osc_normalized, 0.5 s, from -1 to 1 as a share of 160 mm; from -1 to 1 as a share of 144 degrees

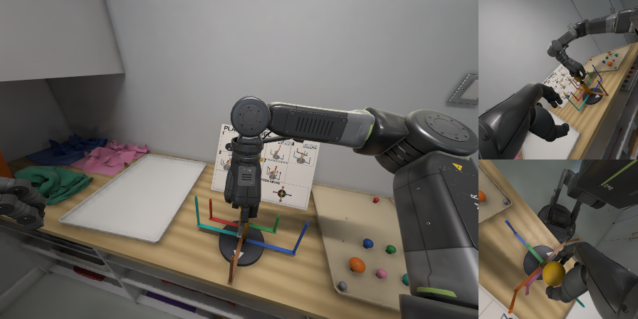R 430 -187 967, 44 -18 -88, -81 33 -48, 55, tips 15 12 125, 24 82 126, 6 82 126, -10 41 66, -21 39 60. L 375 169 1079, 16 -39 -91, -33 84 -42, 42, tips 15 -18 124, 24 -75 125, 6 -75 125, -10 -40 66, -22 -39 59. Base. Head -23 23. Camera 170 -35 1275, 77 -36 -53, -38 -92 7

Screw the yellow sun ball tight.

[0.001, -0.024, -0.001, -0.002, 0.002, 0.391, -0.15, 0.000, 0.000, 0.000, 0.000, 0.000, 0.000, 0.000, 0.000, 0.000, 0.000, 0.000, 0.000, 0.000, 0.000, 0.000, 0.000, 0.000, 0.000, 0.000, 0.000, 0.000, 0.12, 0.000, 0.000, 0.000, 0.000, 0.000, 0.000, 0.000, 0.000, 0.000, 0.000, 0.000, 0.000, 0.000, 0.000, 0.000, 0.000, 0.000, 0.000, 0.000, 0.000]
